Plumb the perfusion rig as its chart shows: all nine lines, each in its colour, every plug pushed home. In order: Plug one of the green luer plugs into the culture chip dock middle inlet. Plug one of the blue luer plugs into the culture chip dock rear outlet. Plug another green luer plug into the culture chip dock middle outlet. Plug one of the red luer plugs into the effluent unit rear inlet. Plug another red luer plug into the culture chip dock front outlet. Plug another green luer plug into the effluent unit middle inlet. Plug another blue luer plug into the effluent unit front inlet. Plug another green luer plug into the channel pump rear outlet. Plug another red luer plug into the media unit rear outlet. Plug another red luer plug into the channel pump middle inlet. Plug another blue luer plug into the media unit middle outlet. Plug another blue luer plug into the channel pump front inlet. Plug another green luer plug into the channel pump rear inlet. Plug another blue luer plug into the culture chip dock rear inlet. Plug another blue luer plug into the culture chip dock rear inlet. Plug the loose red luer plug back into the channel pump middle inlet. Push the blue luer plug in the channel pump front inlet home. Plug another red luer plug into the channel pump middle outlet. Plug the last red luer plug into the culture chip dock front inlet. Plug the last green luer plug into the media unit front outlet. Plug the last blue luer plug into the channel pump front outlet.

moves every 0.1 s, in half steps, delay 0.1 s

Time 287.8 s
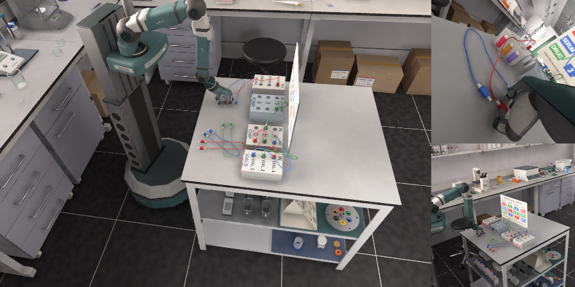C549 R500791575502599486600499509002t518533606i518557608m507544570e471650576

R499502501476468495500
R500502503475468494500
R500502503475470491500
R499502501476472490500
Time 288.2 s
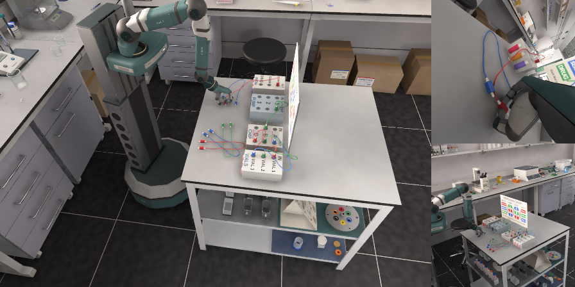C549 R501791575510595470595500531002t518533606i518557607m507544570e471652578

R499502501475472488500
R497502500473472487500
R497502500473474484500
R499502501475476483500
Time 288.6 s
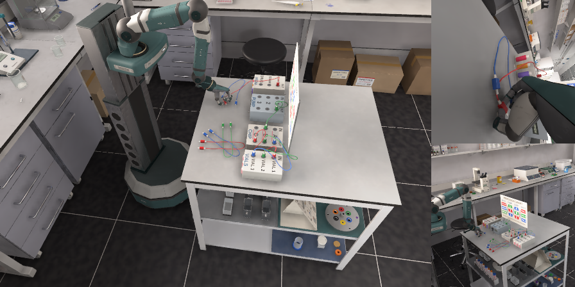C549 R501790575528585455585500552002t518533606i518557607m507544570e473656580

R497504503473476481500
R499504501475478480500
R497504500478484483500
R499504499485488487500
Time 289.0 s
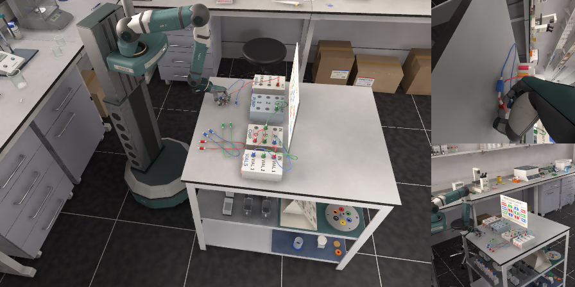C549 R501790575544573448577500564002t517533606i518557607m507544570e474662581

R499502499492494491500
hold
hold
hold
